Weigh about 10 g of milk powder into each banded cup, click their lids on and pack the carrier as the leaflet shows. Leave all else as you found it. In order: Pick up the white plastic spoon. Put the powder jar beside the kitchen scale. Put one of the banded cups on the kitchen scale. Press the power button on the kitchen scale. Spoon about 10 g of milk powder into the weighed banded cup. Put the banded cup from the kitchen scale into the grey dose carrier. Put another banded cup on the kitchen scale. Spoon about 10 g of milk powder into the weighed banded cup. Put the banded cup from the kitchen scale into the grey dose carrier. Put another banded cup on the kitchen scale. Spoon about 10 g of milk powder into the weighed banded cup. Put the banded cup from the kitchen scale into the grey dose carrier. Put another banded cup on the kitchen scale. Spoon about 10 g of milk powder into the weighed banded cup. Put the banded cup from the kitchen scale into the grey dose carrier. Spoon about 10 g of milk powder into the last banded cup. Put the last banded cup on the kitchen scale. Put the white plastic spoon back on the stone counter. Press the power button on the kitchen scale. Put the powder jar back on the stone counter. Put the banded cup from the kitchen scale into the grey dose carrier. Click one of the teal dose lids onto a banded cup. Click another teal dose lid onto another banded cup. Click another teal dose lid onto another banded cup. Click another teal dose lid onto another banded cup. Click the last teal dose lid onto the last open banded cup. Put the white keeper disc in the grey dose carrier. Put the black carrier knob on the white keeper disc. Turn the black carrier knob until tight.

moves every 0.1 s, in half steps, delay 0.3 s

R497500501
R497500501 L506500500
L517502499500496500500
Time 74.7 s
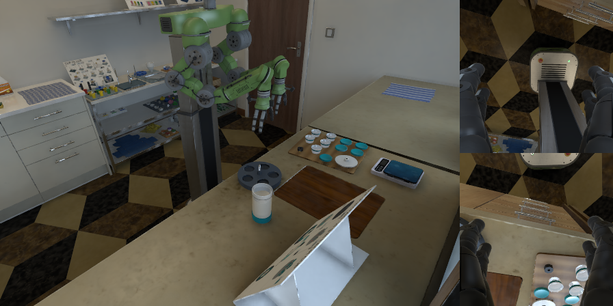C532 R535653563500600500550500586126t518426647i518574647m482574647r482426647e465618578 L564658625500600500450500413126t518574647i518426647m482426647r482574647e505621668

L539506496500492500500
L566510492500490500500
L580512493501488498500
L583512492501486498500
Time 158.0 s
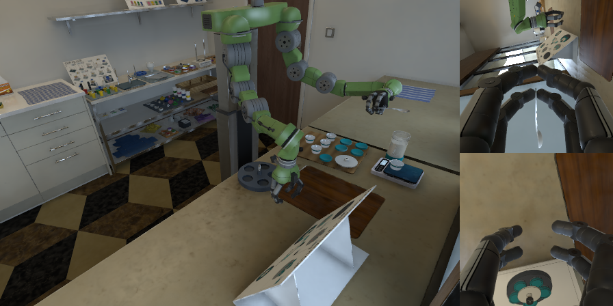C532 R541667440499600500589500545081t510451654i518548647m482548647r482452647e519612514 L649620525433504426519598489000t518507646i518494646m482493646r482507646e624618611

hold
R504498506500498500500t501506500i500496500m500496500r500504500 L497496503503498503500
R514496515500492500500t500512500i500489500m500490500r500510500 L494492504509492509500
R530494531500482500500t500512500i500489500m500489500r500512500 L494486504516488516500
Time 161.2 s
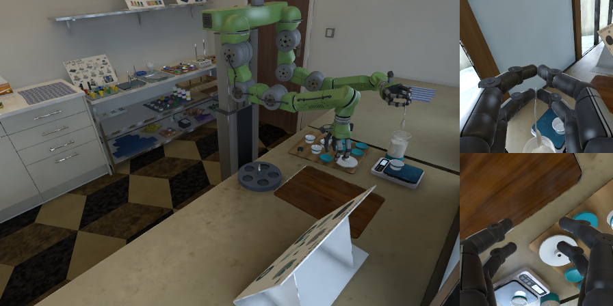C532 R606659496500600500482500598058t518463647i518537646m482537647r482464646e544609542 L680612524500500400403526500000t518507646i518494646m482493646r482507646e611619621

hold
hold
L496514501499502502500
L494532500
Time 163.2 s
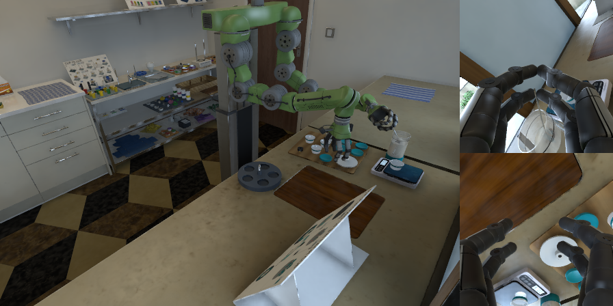C532 R605659496500600500482500598058t518463647i518537646m482537647r482464646e544609541 L670641524499500400440580500000t518507646i518494646m482493646r482508647e603632624

L456476485500506462500
L448474472499510478500
L445486456499514491500
L445510444500518500500
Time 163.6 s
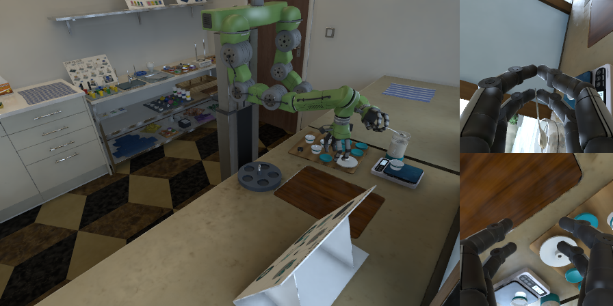C532 R605659496500600500482500598058t518463647i518537646m482537647r482464646e544609541 L660640522498500400472596501000t518507646i518494646m482493646r482508647e596635626

L455538445501520504500
L468560451502520507500
R497500501 L477570456502520507500
L481562462503518511500
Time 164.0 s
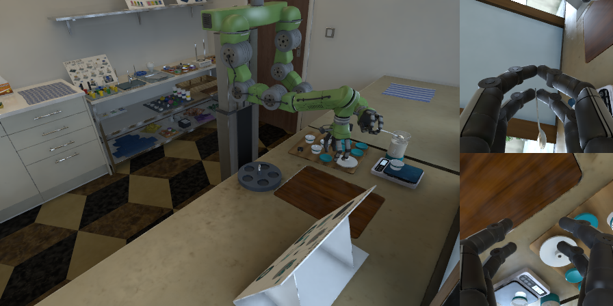C532 R605659496500600500482500598058t518463647i518537646m482537647r482464646e544609541 L649642511486500401475597504000t518507646i518494646m482493646r482508647e598634621

L496520475506510527500
L513476487511504542500
L523454493515502551500
L527450494516500554500
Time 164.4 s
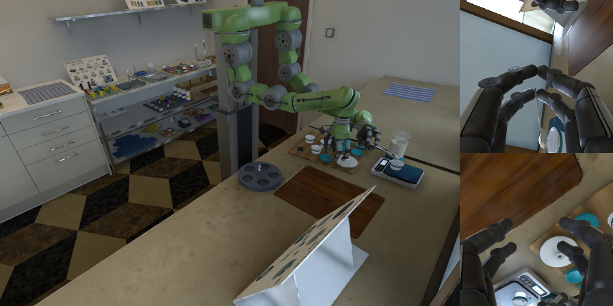C532 R605659496500600500482500598058t518463647i518537646m482537647r482464646e544609542 L646654503474499403464593509000t518507646i518494646m482493646r482508647e605633613

L534450492515500556500
L542454489515500556500
L549460487516500554500
L549466487515500551500
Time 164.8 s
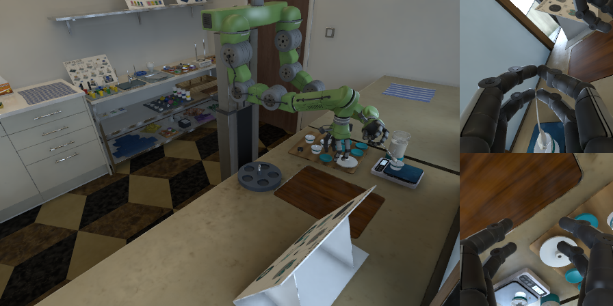C532 R605659496500600500482500598058t518463647i518537646m482537647r482464646e544609542 L652644501473499404431570519000t518507646i518494646m482493646r482508647e611626610

L539474490513500544500
L531482496510498533500
L519476506505496516500
L509466516501494504500
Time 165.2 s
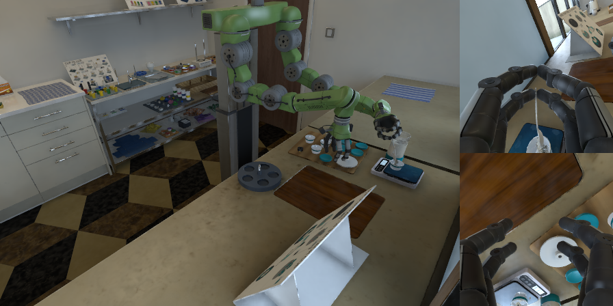C532 R605659496500600500482500598058t518463647i518537646m482537647r482464646e544609542 L662637498473500404410537525000t518507646i518494646m482493646r482508647e620618604

L511444529500488500500
L518426542500484500500
L528422556500482500500
L536430563499480502500
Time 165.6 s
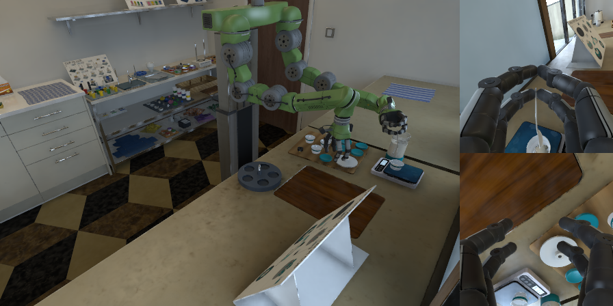C532 R605659496500600500482500598058t518463647i518537646m482537647r482464646e544609542 L667629501478500402407529521000t518507646i518494646m482493646r482508647e619616607

L540450570499480504500
L539472574499484504500
L531488559499488502500
L519496538499492502500
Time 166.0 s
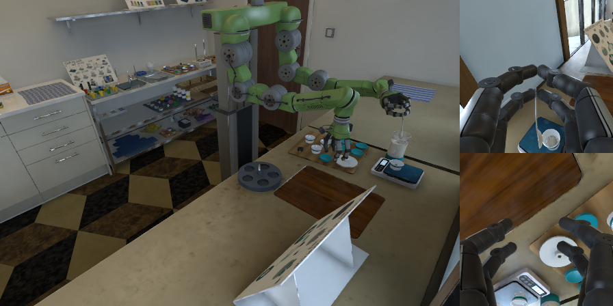C532 R605659496500600500482500598058t518463647i518537646m482537647r482464646e544609541 L675615514492500400404527507000t518507646i518494646m482493646r482508647e613616617

L506500519
hold
L497498501
hold
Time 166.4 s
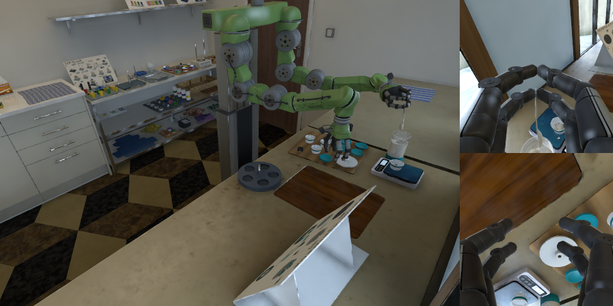C532 R605659496500600500482500598058t518463647i518537646m482537647r482464646e544609541 L680614523499500400403526501000t518507646i518494646m482493646r482508647e612616621

hold
L499514504500498500500
L499532508499498502500
L499552508
L498568506499500504500
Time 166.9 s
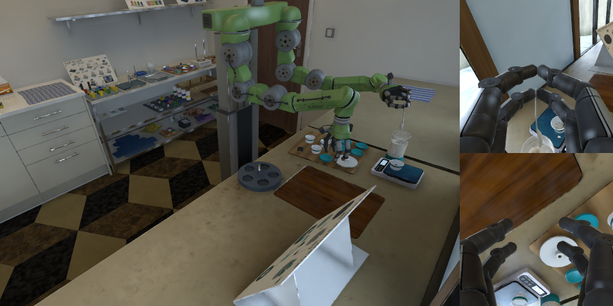C532 R605659496500600500482500598058t518463647i518537646m482537647r482464646e544609542 L680614523499500400403526501000t518507646i518494646m482493646r482508647e611617621

L497576503
L495570503501500498500
L492548504501500484500
L489524503501498466500
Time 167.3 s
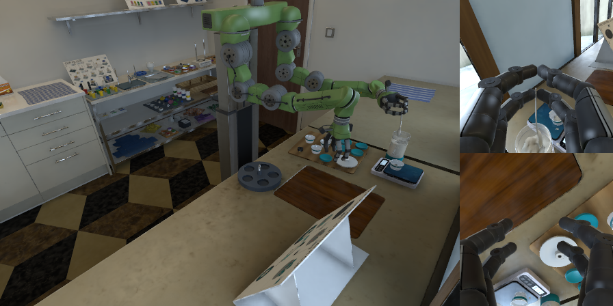C532 R605659496500600500482500598058t518463647i518537646m482537647r482464646e544609542 L681627525500499400403523500000t518507646i518494646m482493646r482508647e612621621

L480512502501498458500
L475510500500500456500
L473514499500500456500
L473516499500500456500
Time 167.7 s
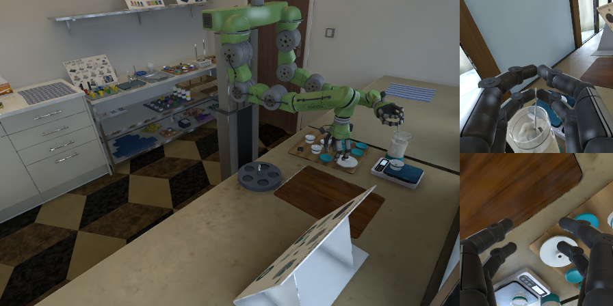C532 R605659496500600500482500598058t518463647i518537646m482537647r482464646e544609542 L679636525500500400408539500000t518507646i518494646m482493646r482508647e610625622

L467516497500500456500
L461514497500500456500
L457514496501500452500
L455510496501500448500
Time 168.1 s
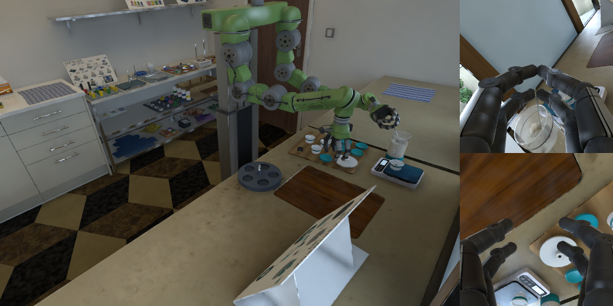C532 R605659496500600500482500598058t518463647i518537646m482537647r482464646e544609541 L674640525500500400426567499000t518507646i518494646m482493646r482508647e605629623

L459498497501500448500
L460482493499502451500
L457472477499508466500
L449474462499512483500
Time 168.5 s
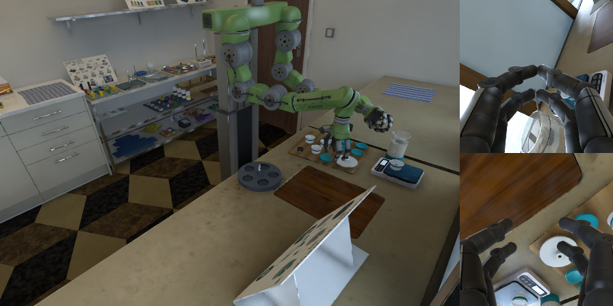C532 R605659496500600500482500598058t518463647i518537646m482537647r482464646e544609541 L665643524501500400456590500000t518507646i518494646m482493646r482508647e598632626

L447494451502516494500
L449518445501518503500
L459544446500520506500
L469562454500520506500
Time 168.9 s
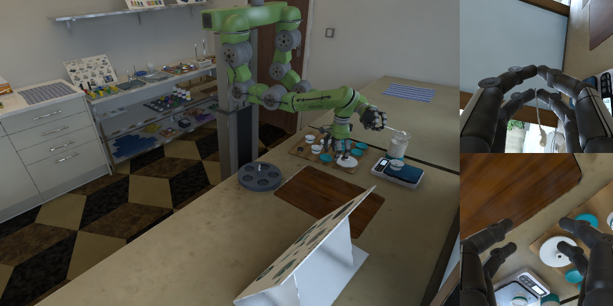C532 R605659496500600500482500598058t518463647i518537646m482537647r482464646e544609541 L655638518494500400476597501000t518507646i518494646m482493646r482508647e596632624

L478566459502518507500
L487556464503516511500
R497498501 L500514475508510528500
L515472488513504544500
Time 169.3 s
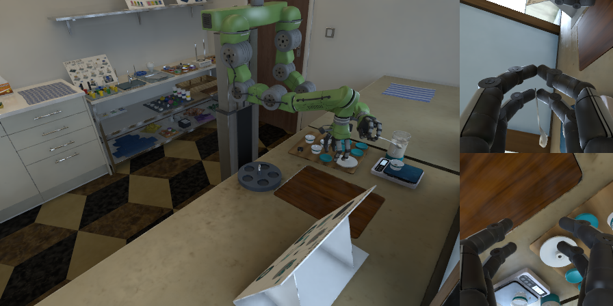C532 R605659496500600499482500598058t518463647i518537646m482537647r482464646e544609541 L646650506479500402472596506000t518507646i518494646m482493646r482508647e602632616

L523454495515500551500
L527450496514500553500
L534452492516500554500
L542456489516500554500
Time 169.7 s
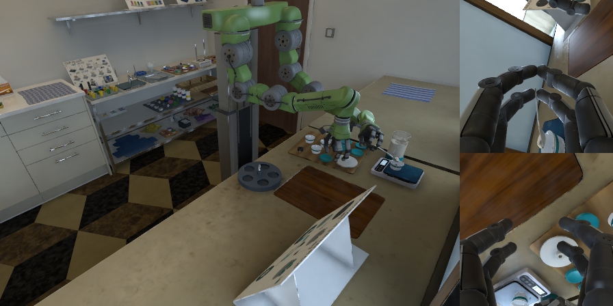C532 R605659495500600500482500598058t518463647i518537646m482537647r482464646e544609542 L648650502474499403450586513000t518507646i518494646m482493646r482508647e608628611

L548460489514500553500e542466476
L548466489514500553500
L539476490511500544500
L529480495509498530500
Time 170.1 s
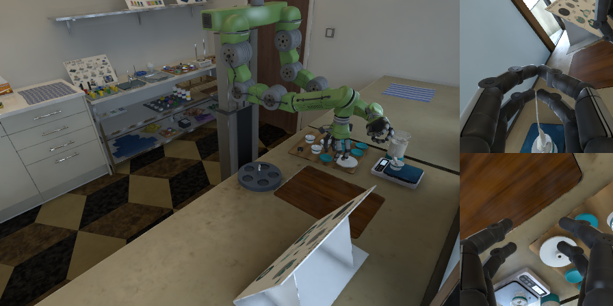C532 R605659496500600500482500598058t518463647i518537646m482537647r482464646e544609541 L656640499474500404421557522000t518507646i518494646m482493646r482508647e616620607

L518478508505498516500
L512468521
L513448536
L520426549500500500500
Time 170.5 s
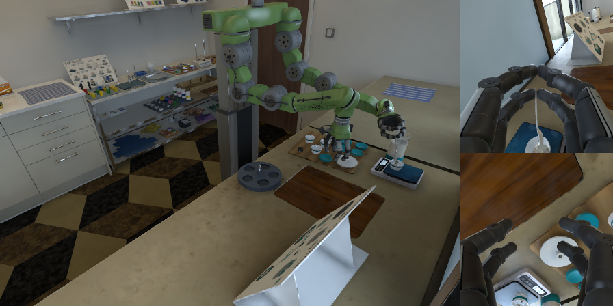C532 R605659495500600500482500598058t518463647i518537646m482537647r482464646e544610542 L665635498474500403408530525000t518507646i518494646m482493646r482508647e622614604

L530422561501500503500
L539430568
L545448574499502502500
L544470578499502502500
